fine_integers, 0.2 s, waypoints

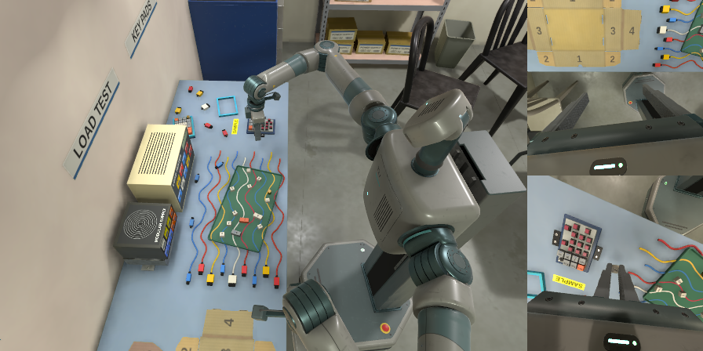R 456 -496 60, 0 0 -100, -7 100 0, 16. L 430 336 273, 0 0 -100, 0 -100 0, 128. Base. Camera 512 476 1119, -5 -58 -81, -100 10 -1
45592,-49628,6011,-1141,31382,72,1616,42960,33561,27309,-31414,-19,23,12800,0,0,0

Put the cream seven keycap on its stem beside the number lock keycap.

44568,-55795,6006,2284,31335,-58,1300,42944,33574,27314,-31412,-19,25,12800,-5,17,3
